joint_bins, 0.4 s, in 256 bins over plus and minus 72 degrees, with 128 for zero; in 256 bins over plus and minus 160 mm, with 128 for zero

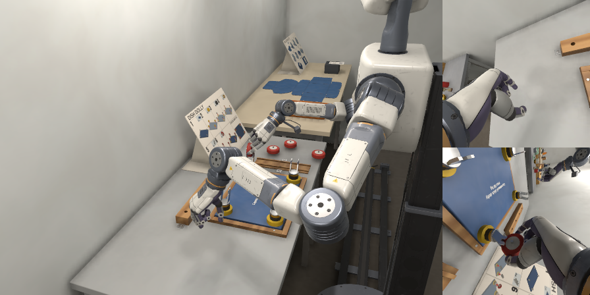R joints 13 38 -27 110 60 -50 -79, 530 -152 132, 67 4 -74, -6 100 0, 37, tips 16 11 125, 16 81 125, 6 45 63, -10 43 56, -22 42 50. L joints 21 60 -28 109 43 -83 59, 491 380 146, -21 -12 -97, -86 -46 25, 30, tips 15 -16 124, 15 -78 125, 6 -44 74, -10 -40 66, -21 -39 59. Torso joints 801. Base. Camera 88 1218 847, 35 -83 -44, -93 -37 -4

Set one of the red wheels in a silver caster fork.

127 128 127 126 128 130 126 59 128 128 128 128 128 128 128 128 128 128 128 128 128 128 128 128 128 128 128 128 128 128 79 128 128 128 128 128 128 128 128 128 128 128 128 128 128 128 128 128 128 128
